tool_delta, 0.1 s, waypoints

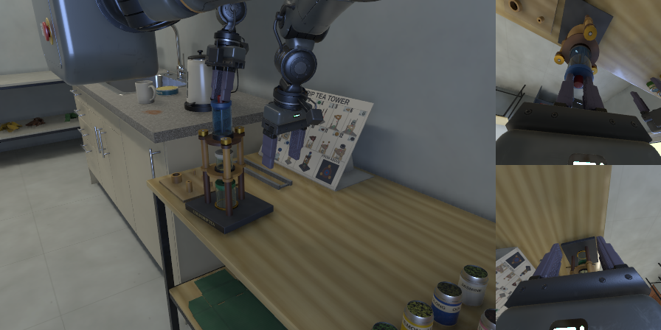R 66 304 785, -10 98 14, -79 0 -61, 67. L -75 209 988, -16 97 -19, 78 0 -63, 22. Base. Camera 1312, -1 38 93, 100 2 0

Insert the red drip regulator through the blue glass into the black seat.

R500500499 L500500500500501500508 B500500500
